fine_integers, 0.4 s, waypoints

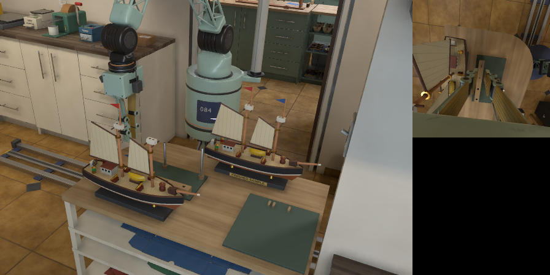R 712 -204 991, 0 4 -100, -97 26 1, 21. Base. Camera 1814 217 1635, -87 -12 -49, -16 99 4
71222,-20445,99130,-18946,24677,498,2098,0,0,0

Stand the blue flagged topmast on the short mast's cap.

71107,-19949,86054,-19032,24565,433,2099,2,-8,0
